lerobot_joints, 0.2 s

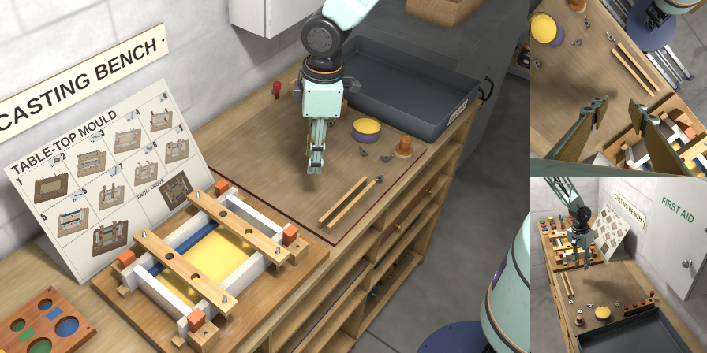R joints -17 25 123 2 31 -24, 610 185 142, 1 2 -100, -64 77 1, 52. Torso joints 131. Camera 85 977 996, 47 -54 -70, -76 -65 0
{"j1.pos": -17.2, "j2.pos": 25.4, "j3.pos": 122.9, "j4.pos": 1.8, "j5.pos": 31.0, "j6.pos": -23.7, "grip.pos": 30, "t1.pos": 131.4}

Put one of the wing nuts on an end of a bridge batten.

{"j1.pos": -12.6, "j2.pos": 25.0, "j3.pos": 125.1, "j4.pos": 0.1, "j5.pos": 29.7, "j6.pos": -35.8, "grip.pos": 30, "t1.pos": 131.4}
